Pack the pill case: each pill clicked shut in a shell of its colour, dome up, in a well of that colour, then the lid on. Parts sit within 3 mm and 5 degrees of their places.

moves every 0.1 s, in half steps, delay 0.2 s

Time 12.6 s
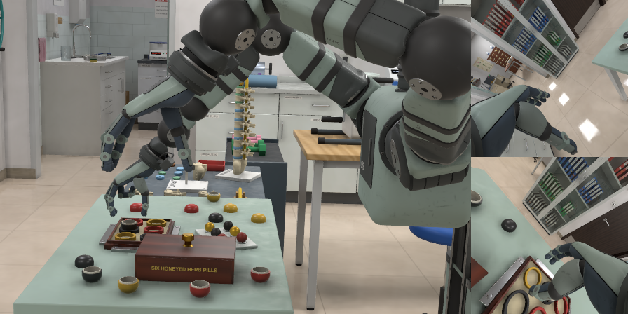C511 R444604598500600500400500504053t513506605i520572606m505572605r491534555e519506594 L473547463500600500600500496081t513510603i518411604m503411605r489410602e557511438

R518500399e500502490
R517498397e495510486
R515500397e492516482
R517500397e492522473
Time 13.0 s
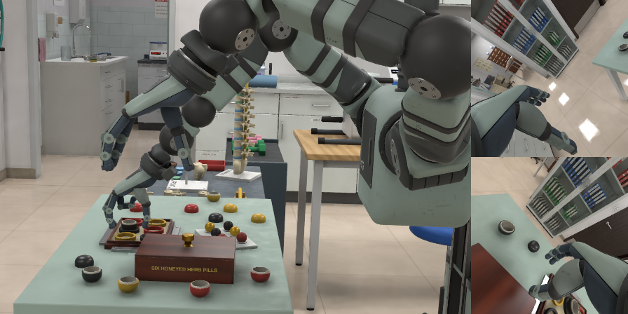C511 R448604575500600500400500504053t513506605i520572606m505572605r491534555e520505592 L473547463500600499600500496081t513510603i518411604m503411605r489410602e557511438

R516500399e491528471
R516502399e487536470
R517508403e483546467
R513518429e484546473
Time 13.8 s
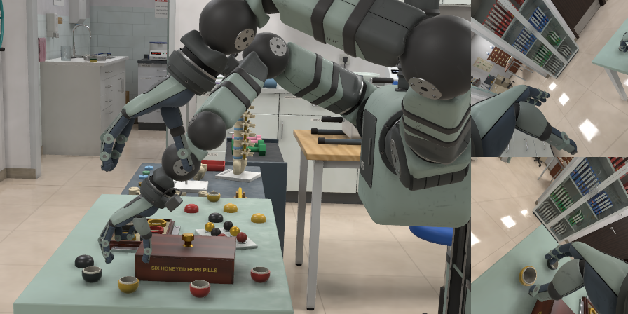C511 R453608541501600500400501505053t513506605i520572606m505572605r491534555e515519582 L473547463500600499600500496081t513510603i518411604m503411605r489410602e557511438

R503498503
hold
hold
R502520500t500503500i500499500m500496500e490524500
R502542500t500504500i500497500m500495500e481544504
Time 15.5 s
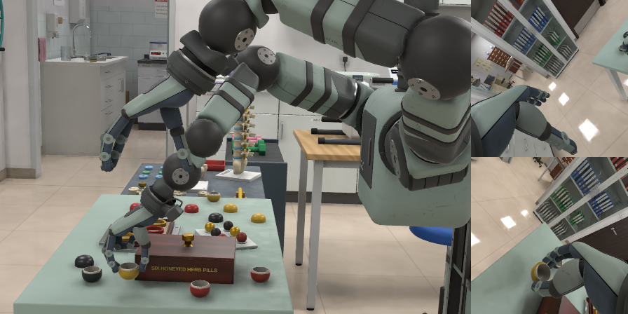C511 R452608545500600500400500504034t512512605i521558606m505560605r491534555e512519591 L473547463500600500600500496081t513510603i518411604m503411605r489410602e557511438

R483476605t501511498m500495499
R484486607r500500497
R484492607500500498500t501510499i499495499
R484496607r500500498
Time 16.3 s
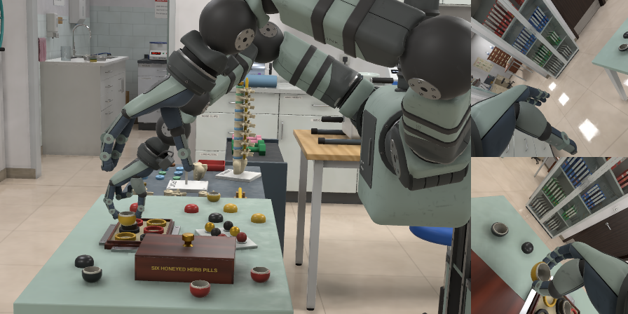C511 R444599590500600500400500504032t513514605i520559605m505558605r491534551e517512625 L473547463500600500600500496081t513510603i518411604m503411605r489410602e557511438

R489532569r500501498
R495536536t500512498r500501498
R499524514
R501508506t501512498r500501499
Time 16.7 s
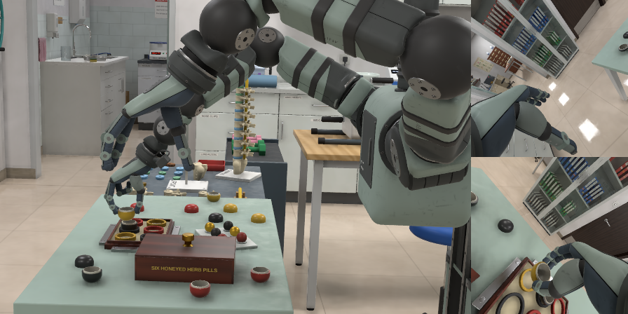C511 R441605608500600500400500504031t513514604i520559605m506558605r491535548e517517633 L473547463500600499600500496081t513510603i518411604m503411605r489410602e557511438

Ri499494499
hold
Rt501513498m499493498
hold
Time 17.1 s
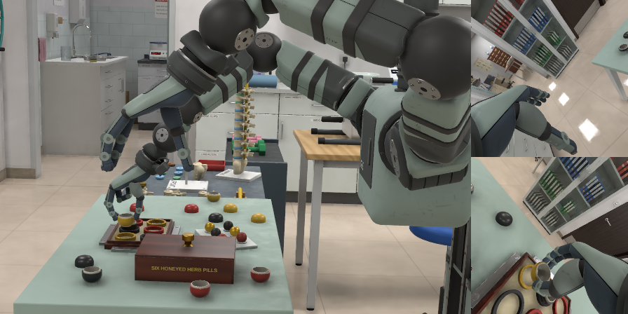C511 R441607609500600501400500504031t513514604i520559605m506558605r491536547e517517633 L473547463500600499600500496081t513510603i518411604m503411605r489410602e557511438

hold
hold
R502498499
hold
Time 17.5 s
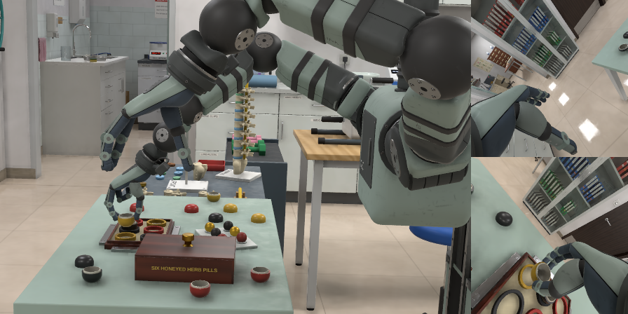C511 R441607609500600501400500504031t513514604i520559606m505558605r491536547e517517633 L473547463500600499600500496081t513510603i518411604m503411605r489410602e557511438

hold
hold
R501520502t500506499i500497499m500497499
R499538504t500499500i500499500m500499500
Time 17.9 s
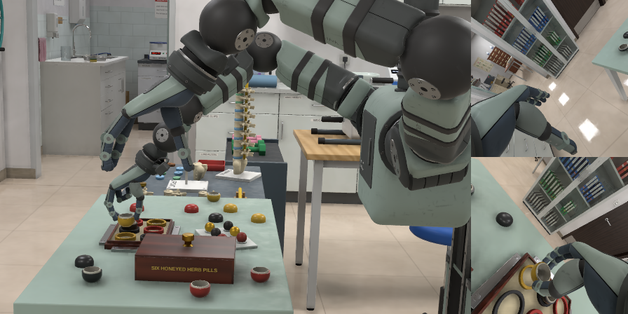C511 R441607608500600501400500504031t513514604i520559606m505558605r491536547e517517633 L473547463500600499600500496081t513510603i518411604m503411605r489410602e557511438

R499536504i500501500m500501500
R500522502
R502510500t501500500i500502500m500502500
R504506501t500499500i500502500
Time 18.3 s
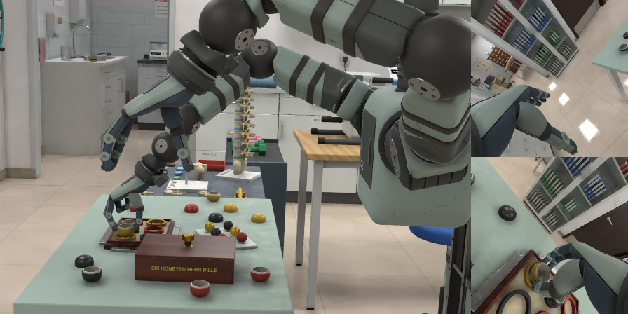C511 R440614609500600501400500504034t513512604i520560606m505559605r491536547e515522632 L473547463500600499600500496081t513510603i518411604m503411605r489410602e557511438

Rt500495500i500505500m500505500
R502496500t500493500i500510500m500510500r500499504
R502480500t500493500i500510500m500511500r500498505
R501462494t500496500r500498506
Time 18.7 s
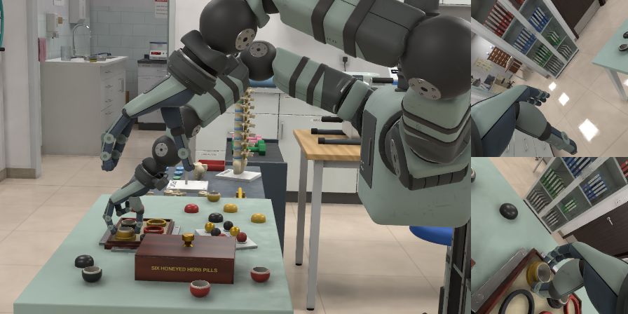C511 R440615609500600501400500504043t513509605i520565606m505564606r491536548e514522632 L473547463500600499600500496081t513510603i518411604m503411605r489410602e557511438

R499454471498496500500t500499500r500499504
R495458443500490500500t500501500r500500503
R493472420500486500500r500500502
R492486405500482500500
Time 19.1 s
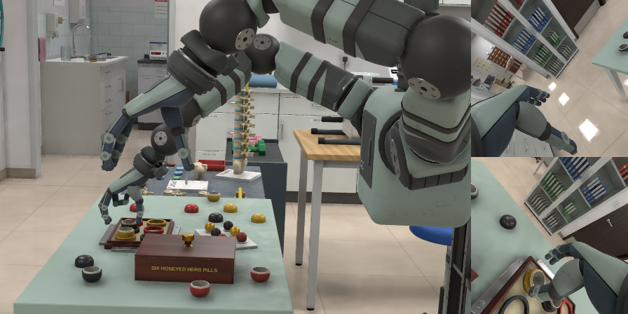C511 R440606602500600500400500500054t513505605i520572606m505571605r491534554e515517629 L473547463500600499600500496081t513510603i518411604m503411605r489410602e557511438

R491494401500480500500
R491496401500478502500
R491498401500478502500
R493500402500480500500e483526442
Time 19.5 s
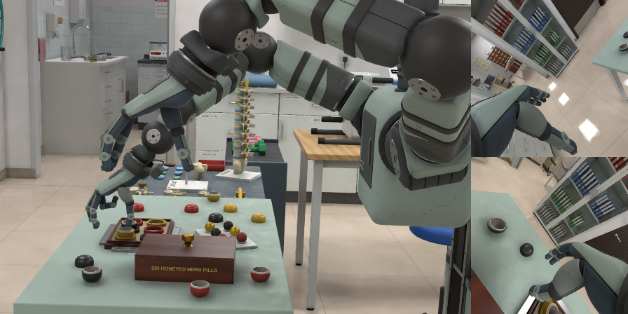C511 R437604580500600500401500486053t513506605i520572606m505572605r491534555e512518616 L473547463500600499600500496081t513510603i518411604m503411605r489410602e557511438

R493502404498480500500
R491504409498480500500
R494512433500484500500
R498518458500490502500
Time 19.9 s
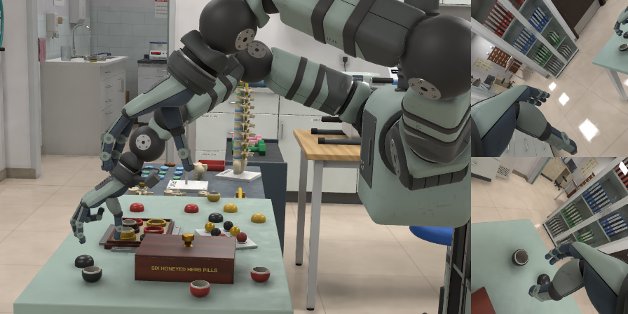C511 R435605558501600500404501470053t513506605i520572606m505572605r491534555e509523603 L473547463500600499600500496081t513510603i518411604m503411605r489410602e557511438

R500512482500494502500
hold
R503500503
hold
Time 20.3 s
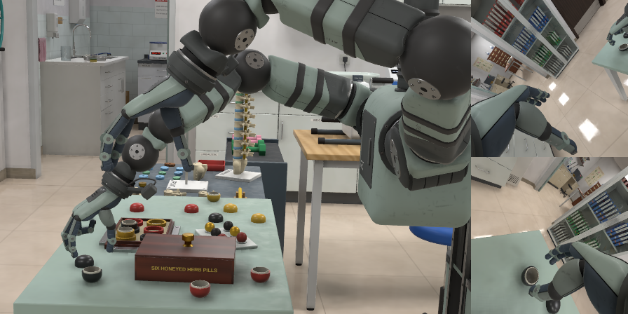C511 R434608552500600500406500465053t513506605i520572606m505572605r491534555e508526599 L473547463500600499600500496081t513510603i518411604m503411605r489410602e557511438

hold
hold
R500522502t500504500i500497500m500496500
R500544502t500505500i500496500m500495500
R500544502t500505500m500495500
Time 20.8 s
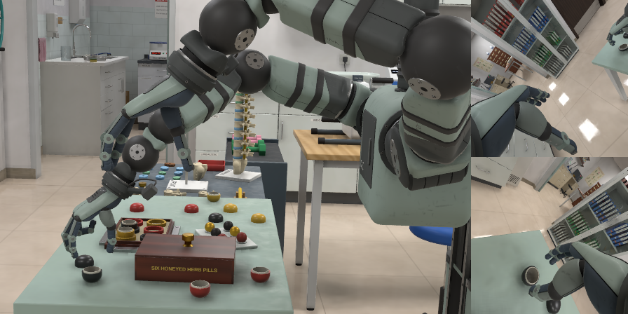C511 R434610552500600500406500465052t513507605i520571606m505571605r491534555e508528599 L473547463500600499600500496081t513510603i518411604m503411605r489410602e557511438

R499532504t500505500i500495500m500495500
R501520502t500504500i500495500m500495500
R504508501t500504500i500495500m500495500
Rt500504500i500494500m500495500
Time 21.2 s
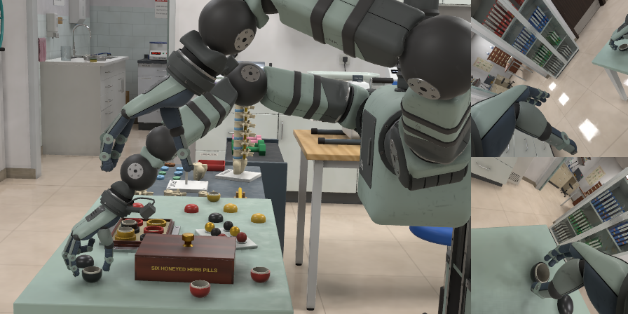C511 R434618553500600500406500465040t513513605i520566606m505564605r491534555e506533598 L473547463500600499600500496081t513510603i518411604m503411605r489410602e557511438

R503496503t500504500i500494500m500495500
R503478503t500504500i500494500m500494500
R504458509t500502499i499498499m500499499
R512442534500494500500t500507499i499497499m500498499r500500499
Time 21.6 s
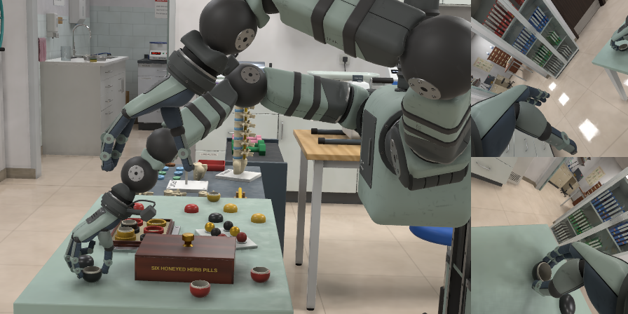C511 R434617553500600500406500465033t513514605i521560606m505560606r491534555e507532598 L473547463500600499600500496081t513510603i518411604m503411605r489410602e557511438

R524434561498488500500t501512498i499496499m500497498r500500497
R533448582498482500500t501513498i499495499m500495498
R538466596500476500500t501513498i499493499m500494498
R539482600500472498500r500500498
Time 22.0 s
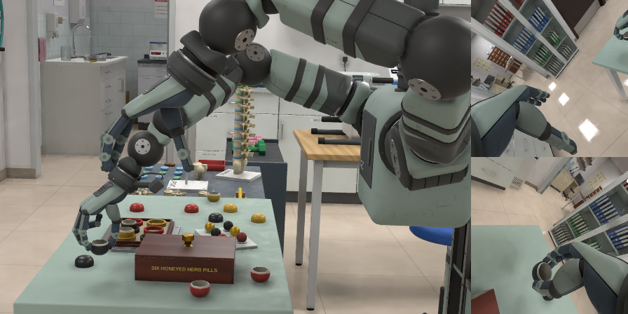C511 R438604564500600500409500458032t513516604i520560605m505560605r491534553e510520611 L473547463500600500600500496081t513510603i518411604m503411605r489410602e557511438

R540490598499472498500r500500498e531488594
R542494599498472500500r500500498
R541498601498472500500
R539502600500474498500r500501498
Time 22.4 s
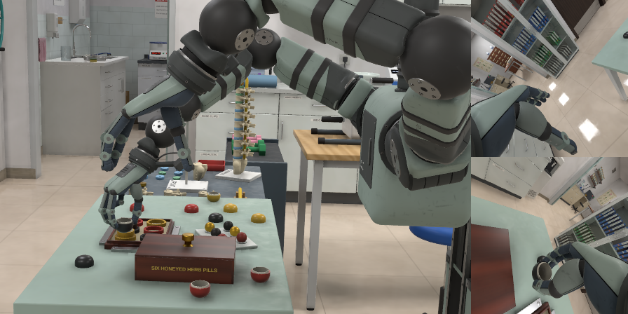C511 R447602586500600500420500439031t513516604i520560606m505559605r491534551e518515632 L473547463500600500600500496081t513510603i518411604m503411605r489410602e557511438

R538508596500474498500
R528518571500478500500
R516526543500484500500r500501498
R507520520
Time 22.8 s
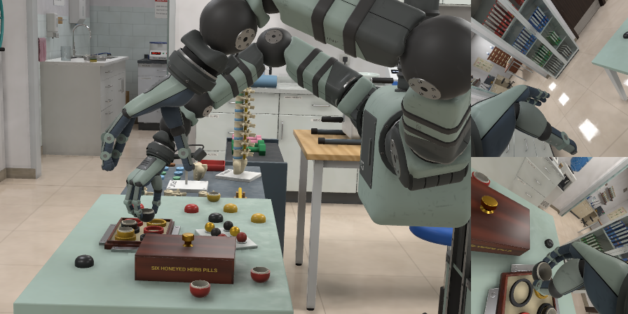C511 R454604606500600500433500425031t513516604i520560606m505559605r491535549e525516645 L473547463500600499600500496081t513510603i518411604m503411605r489410602e557511438

R505506505
hold
R502498500
hold
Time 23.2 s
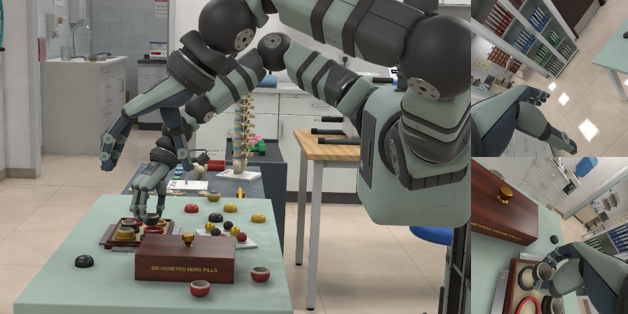C511 R455607608500600500436500423031t513516604i520560606m505559605r491535547e525517646 L473547463500600499600500496081t513510603i518411604m503411605r489410602e557511438

hold
R501522504t500509499i500495499m500496499r500501500
R501542506t500503500i500498500m500499500r500501500
R501540504t500499500i500501500m500501500r500499500
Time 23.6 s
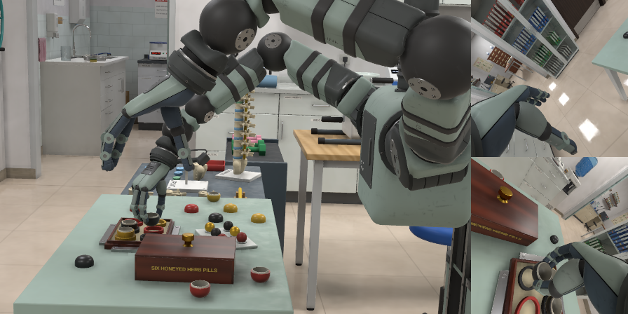C511 R455608608500600500436500423031t513516604i520560606m505559605r491536547e524519646 L473547463500600499600500496081t513510603i518411604m503411605r489410602e557511438

R502524500r500499500
R504512501i500501500m500501500
R504506501t500499500i500501500m500501500
Rt500497500i500503500m500503500
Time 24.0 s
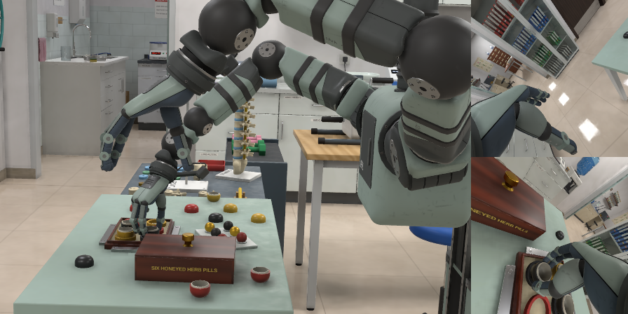C511 R455615609500600500436500423035t512514605i520561606m505561605r491535547e522522646 L473547463500600499600500496081t513510603i518411604m503411605r489410602e557511438

R502496500t500494500i500508500m500508500r500499502
R502478500t500492500i500510500m500510500r500499504
R503458497t500494500r500500506
R511442482t500497500r500499505
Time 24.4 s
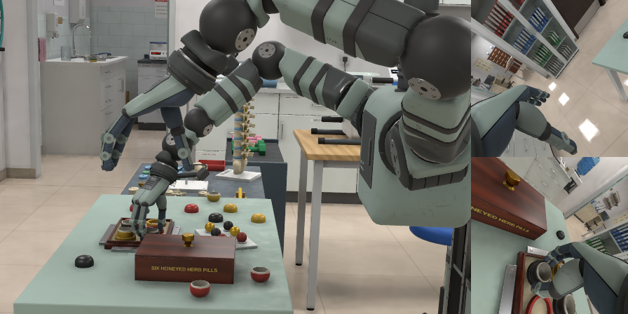C511 R455614609500600500436500423046t512509605i520568606m505568605r491534549e522521646 L473547463500600499600500496081t513510603i518411604m503411605r489410602e557511438

R520434460r500500504e519460496
R533448434
R539468417r500500502
R543482408
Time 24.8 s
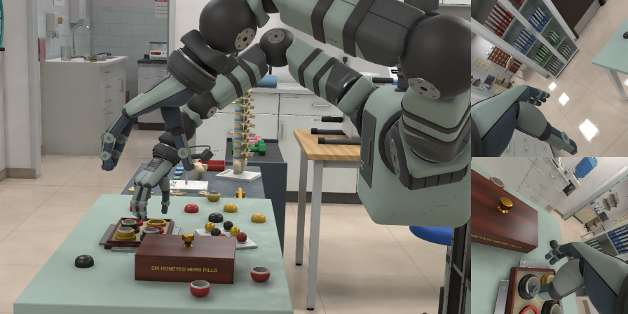C511 R459601600500600500436500423053t512506605i520572606m505572605r491534554e526513645 L473547463500600499600500496081t513510603i518411604m503411605r489410602e557511438

R544492406t500501500
R546496406
R546498406
R546498406
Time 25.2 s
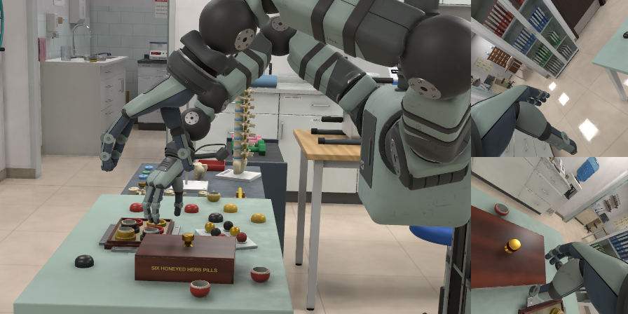C511 R468599579500600500436500423053t512506605i520572606m505572605r491534556e525507636 L473547463500600499600500496081t513510603i518411604m503411605r489410602e557511438

R546500406
R546500406
R543504408
R543514410e481508427
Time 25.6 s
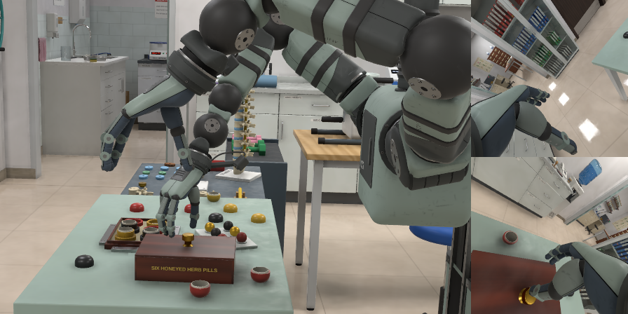C511 R478599558500600500436500423053t512507605i520572606m505572605r491534556e521504622 L473547463500600499600500496081t513510603i518411604m503411605r489410602e557511438

R541526417e478518429
R528534445
R515536471500500502500
R506524491
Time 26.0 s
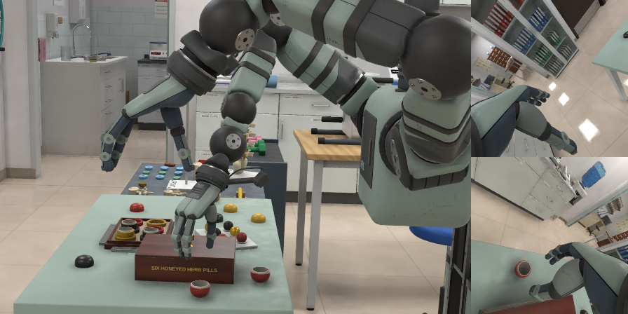C511 R486605540501600500436500423053t512507605i520572606m505572605r491534556e517507608 L473547463500600499600500496081t513510603i518411604m503411605r489410602e557511438

hold
R501500502
hold
hold
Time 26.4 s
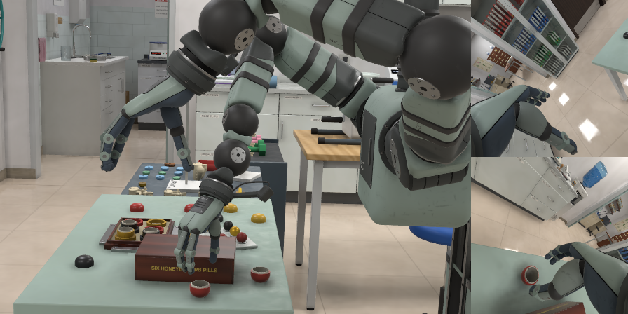C511 R486608539500600500436500423053t512507605i520572606m505572605r491534556e516509605 L473547463500600499600500496081t513510603i518411604m503411605r489410602e557511438

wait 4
R503500503
hold
R501498502
hold
R501498502
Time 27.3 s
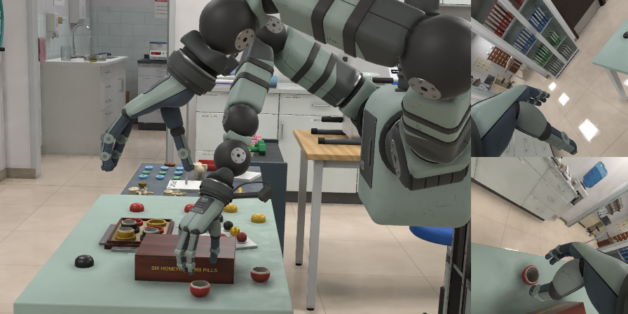C511 R486608539500600500436500423053t512507605i520572606m505572605r491534556e516509605 L473547463500600499600500496081t513510603i518411604m503411605r489410602e557511438

R502512500t500503500i500499500m500497500
R500534498t500504500i500497500m500495500
R499544498t500504500
R500538500t500504500i500497500m500495500
R501526502t500504500i500496500m500495500
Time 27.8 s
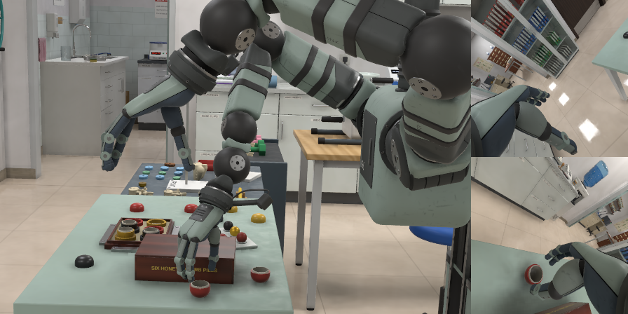C511 R486614538500600500436500423046t512510605i520570606m505568605r491534556e513513604 L473547463500600499600500496081t513510603i518411604m503411605r489410602e557511438

R501514502t500504500m500495500
R502506500t500504500i500495500m501495500
R502500500500500500500t500504500i500494500m501495500
R501486502t500504500i500494500m500495500
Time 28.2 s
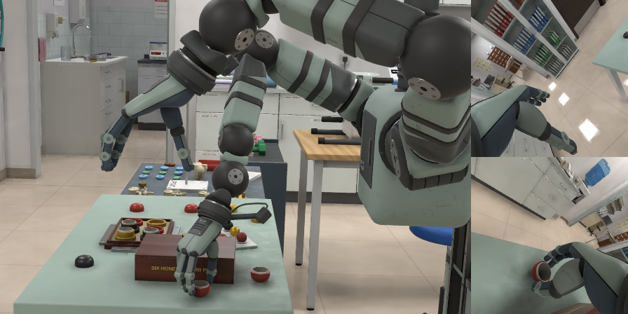C511 R486618538500600500436500423037t513514605i520566606m505562605r491534556e512516603 L473547463500600499600500496081t513510603i518411604m503411605r489410602e557511438

R501464502t500499500i500493500m499500500
R499442512i500493500m500501500
R493422529t500504499i500497499m500498499
R483418553t501510499i499497499m500495499r500500499
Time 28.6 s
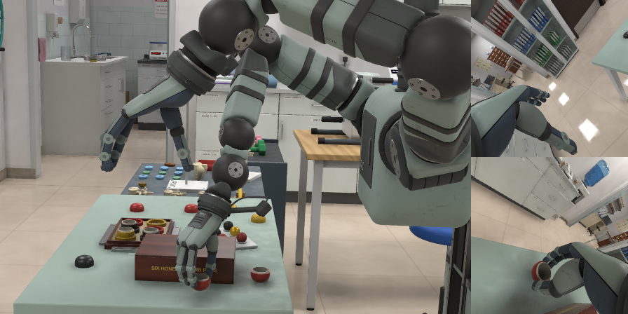C511 R486611539500600500436500423034t512513605i520559606m505561606r491534556e515511605 L473547463500600500600500496081t513510603i518411604m503411605r489410602e557511438

R475436578t501511499r500500497e530470579
R469458595t501508499m500497499
R465474601t501508499m500496499
R465482603t501509499i500495499r500500498
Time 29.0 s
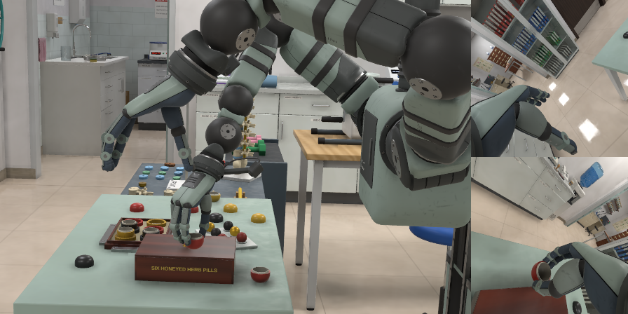C511 R480597555500600500436500423032t513515605i520560606m505559605r491534553e522503621 L473547463500600499600500496081t513510603i518411604m503411605r489410602e557511438

R465488601r500500498
R465492603r500500498
R464496604i499495499r500500498
R464500606r500500498
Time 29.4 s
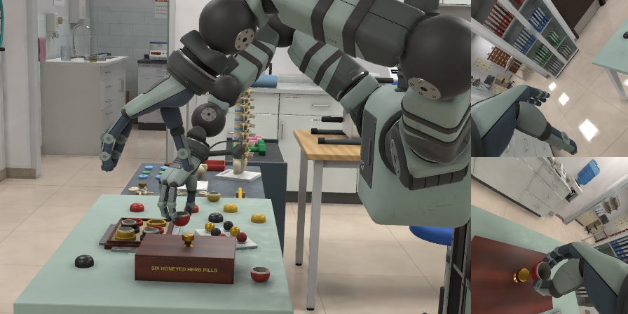C511 R471594577500600500436500423032t513515605i520560606m505559605r491534551e528504636 L473547463500600500600500496081t513510603i518411604m503411605r489410602e557511438

R464500604t500510498r500501498
R465502603
R465506603500500500500t500511498m500495499r500501498
R465518601m500495498e496540532
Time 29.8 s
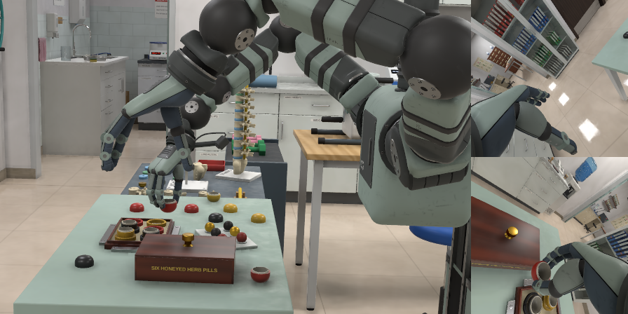C511 R463595600500600500436500423031t513515605i520560606m505559605r491535549e531508646 L473547463500600499600500496081t513510603i518411604m503411605r489410602e557511438

R467532595r500501499
R473542576t501512498i499494499m500494498r500501499
R485546544
R496536517
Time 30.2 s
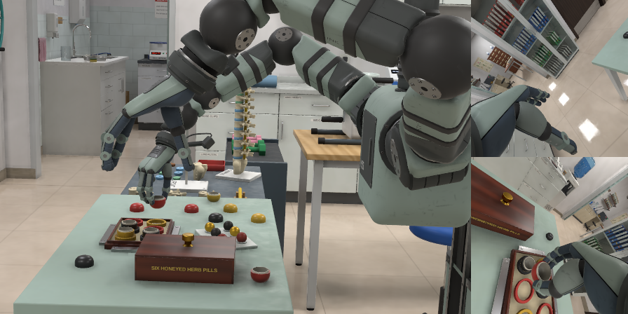C511 R455601621500600500436500423031t513515605i520560606m505559605r491536547e530516652 L473547463500600499600500496081t513510603i518411604m503411605r489410602e557511438

R501518506
hold
hold
hold
